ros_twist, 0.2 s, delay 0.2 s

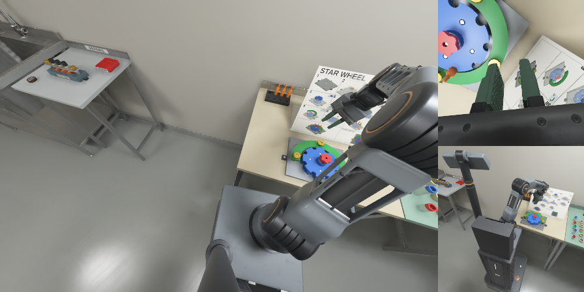R 452 -159 189, -3 28 -96, 76 63 16, 24. Base. Head 12 60. Camera 5 180 638, 49 10 -87, 21 -98 0

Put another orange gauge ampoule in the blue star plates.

twist: {linear: {x: 0.186, y: 0.140, z: 0.047}, angular: {x: -0.37, y: -0.49, z: 0.30}}
gripper: {position: 0.024}
cmd_vel: {linear: {x: 0.000, y: 0.000}, angular: {z: 0.00}}
head: {pan: 0.00, tilt: 0.00}
